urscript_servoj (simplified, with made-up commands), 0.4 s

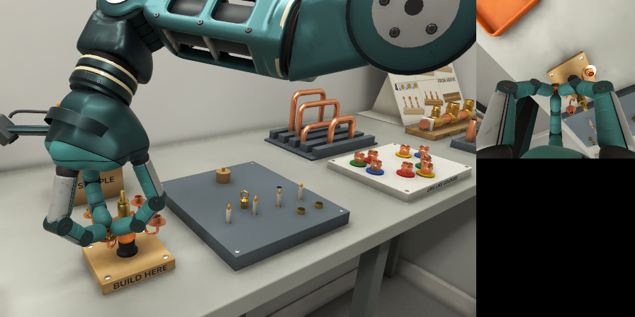R joints -15 27 69 40 -94 94, 495 187 56, 0 0 -100, 26 -97 0, 9, tips 0 -13 136, 11 7 136, -11 6 136. Torso joints 825. Camera 164 362 286, 60 -72 -36, -76 -65 4
servoj([-0.2698, 0.4655, 1.1964, 0.6969, -1.6330, 1.6339])
rq_move(240)
set_thumb([0.000, -0.013, 0.136])
set_index([0.011, 0.007, 0.136])
set_middle([-0.011, 0.006, 0.136])
set_torso([0.825])

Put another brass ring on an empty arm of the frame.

rq_move(220)
set_thumb([0.000, -0.021, 0.136])
set_index([0.018, 0.010, 0.136])
set_middle([-0.017, 0.010, 0.136])
